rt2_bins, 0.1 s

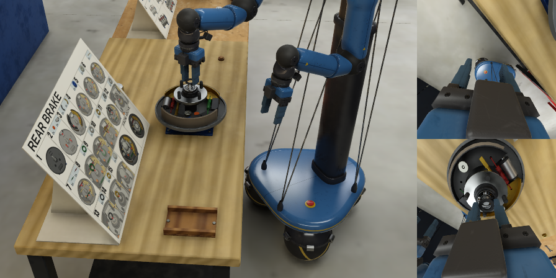R 615 43 1041, 0 0 -100, 50 -87 0, 34. L 402 244 949, 21 2 -98, 9 -100 0, 65. Base. Camera 1225 1487 2038, -33 -70 -63, -90 43 -1

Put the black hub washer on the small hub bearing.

0 129 130 128 128 128 128 255 128 128 128 128 128 128 80 128 128 128
